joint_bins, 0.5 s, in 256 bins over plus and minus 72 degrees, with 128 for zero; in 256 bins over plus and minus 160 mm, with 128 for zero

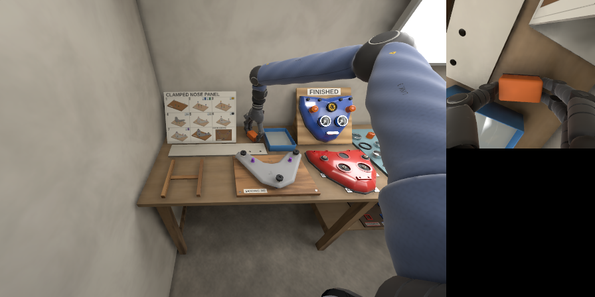R joints 109 33 -126 76 -69 21 116, 921 -345 32, 0 1 -100, 96 28 0, 74, tips 0 -49 177, 15 47 178, -15 47 178. Torso joints 621. Base. Camera 142 -20 597, 76 -13 -64, -17 -99 0

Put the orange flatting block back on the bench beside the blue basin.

129 128 128 128 127 128 128 139 128 104 131 128 146 131 128 146 131 128 128 128 128
